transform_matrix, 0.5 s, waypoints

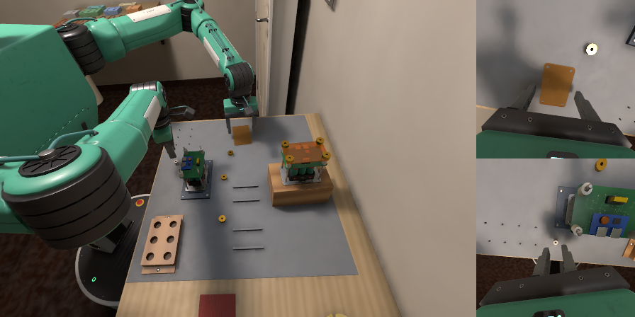R 342 141 69, -1 1 -100, 51 -86 -1, 25. L 530 326 35, -2 0 -100, -94 -34 2, 80. Base. Camera 707 -286 592, -21 63 -75, 97 24 -7
right matrix: 0.862 0.507 -0.005 0.342 0.507 -0.862 0.010 0.141 0.000 -0.011 -1.000 0.069; gripper: 0.025
left matrix: 0.339 -0.941 -0.018 0.530 -0.941 -0.339 0.004 0.326 -0.010 0.016 -1.000 0.035; gripper: 0.080
base: 0.000 0.000 0.000

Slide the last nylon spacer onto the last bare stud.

right matrix: 0.896 0.443 -0.003 0.341 0.443 -0.896 0.003 0.140 -0.001 -0.004 -1.000 0.019
left matrix: 0.338 -0.941 -0.018 0.530 -0.941 -0.338 0.003 0.326 -0.009 0.016 -1.000 0.036
